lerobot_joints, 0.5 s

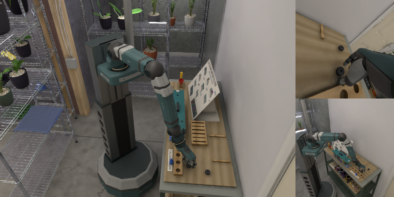R joints -3 80 80 -18 0, 674 52 40, 2 0 -100, 100 6 2, 28, tips 15 17 124, 15 76 125, 6 43 74. Torso joints 880. Base. Camera 1232 -623 1236, -63 45 -63, 60 80 -3
{"j1.pos": -3.4, "j2.pos": 80.0, "j3.pos": 79.8, "j4.pos": -17.9, "j5.pos": 0.1, "grip.pos": 29, "thumb_x.pos": 15.3, "thumb_y.pos": 17.1, "thumb_z.pos": 124.4, "index_x.pos": 15.2, "index_y.pos": 76.4, "index_z.pos": 125.4, "middle_x.pos": 6.3, "middle_y.pos": 43.4, "middle_z.pos": 73.9, "t1.pos": 880.0, "forward.pos": 0.0, "left.pos": 0.0, "turn_left.pos": 0.0}

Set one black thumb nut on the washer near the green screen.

{"j1.pos": -3.5, "j2.pos": 81.8, "j3.pos": 78.0, "j4.pos": -18.2, "j5.pos": 0.1, "grip.pos": 28, "thumb_x.pos": 15.2, "thumb_y.pos": 20.2, "thumb_z.pos": 124.4, "index_x.pos": 15.2, "index_y.pos": 74.0, "index_z.pos": 125.4, "middle_x.pos": 6.3, "middle_y.pos": 43.4, "middle_z.pos": 73.8, "t1.pos": 880.0, "forward.pos": 0.0, "left.pos": 0.0, "turn_left.pos": 0.0}
